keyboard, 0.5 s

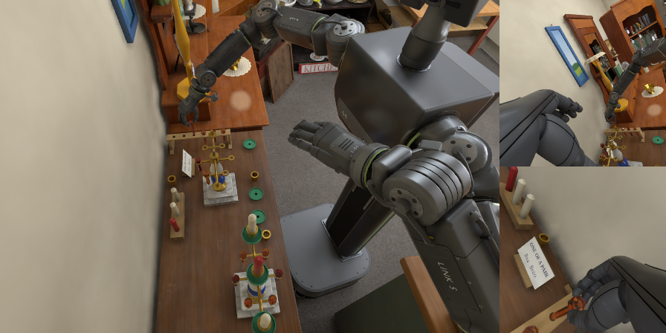R -238 801 789, 0 100 -1, -84 -1 -54, 14, tips 13 25 104, 20 51 105, 5 52 106, -8 34 49, -18 33 44. L 128 389 317, -12 88 46, 67 42 -62, 81, tips 13 10 103, 18 -89 104, 3 -90 105, -11 -90 102, -24 -88 86. Base. Camera 951, 0 81 58, 100 0 0

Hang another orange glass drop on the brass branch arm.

R> d27 r79 s62 q16 x14 thumb 0 2 0 index 0 -1 0 middle 0 -1 0 ring 0 1 -1 little 0 2 -1
